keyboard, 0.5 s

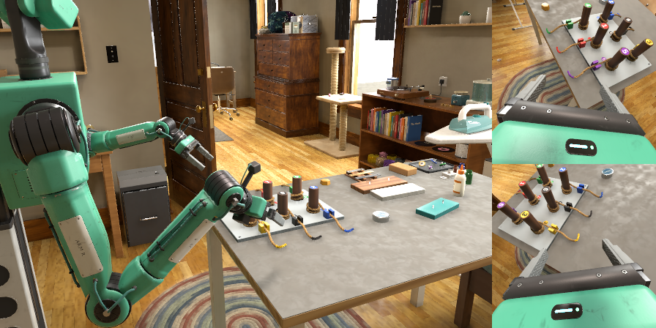R 26 480 1013, 43 64 63, 83 0 -55, 110. L -173 479 1519, 74 65 -15, -20 0 -98, 110. Base. Camera 1420, -1 31 95, 100 3 0

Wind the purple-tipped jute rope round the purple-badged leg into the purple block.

esc
